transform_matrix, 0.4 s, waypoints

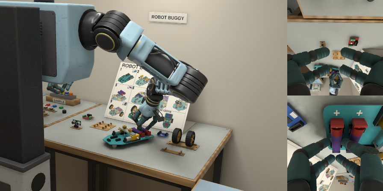R 456 -156 47, 19 39 -90, -90 44 0, 16, tips 18 -16 130, 19 17 130, -19 8 127, -19 -8 127. L 439 258 131, 0 -41 -91, 100 0 0, 16, tips 19 16 109, 19 -16 109, -19 -16 109, -19 16 109. Base. Camera -739 -737 534, 87 42 -25, 45 -89 4
right matrix: -0.398 -0.897 0.192 0.456 -0.806 0.442 0.394 -0.156 -0.438 0.002 -0.899 0.047; gripper: 0.016; thumb: 0.018 -0.016 0.130; index: 0.019 0.017 0.130; middle: -0.019 0.008 0.127; ring: -0.019 -0.008 0.127
left matrix: 0.001 1.000 -0.003 0.439 0.913 -0.002 -0.407 0.258 -0.407 -0.002 -0.913 0.131; gripper: 0.016; thumb: 0.019 0.016 0.109; index: 0.019 -0.016 0.109; middle: -0.019 -0.016 0.109; ring: -0.019 0.016 0.109
base: 0.000 0.000 0.000

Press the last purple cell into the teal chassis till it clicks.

right matrix: -0.396 -0.896 0.199 0.456 -0.805 0.443 0.395 -0.156 -0.442 -0.004 -0.897 0.058; gripper: 0.021; thumb: 0.018 -0.017 0.130; index: 0.019 0.020 0.130; middle: -0.019 0.010 0.127; ring: -0.019 -0.009 0.127
left matrix: 0.002 1.000 -0.002 0.439 0.913 -0.002 -0.407 0.258 -0.407 -0.002 -0.913 0.131; gripper: 0.017; thumb: 0.019 0.017 0.109; index: 0.019 -0.017 0.109; middle: -0.019 -0.017 0.109; ring: -0.019 0.017 0.108
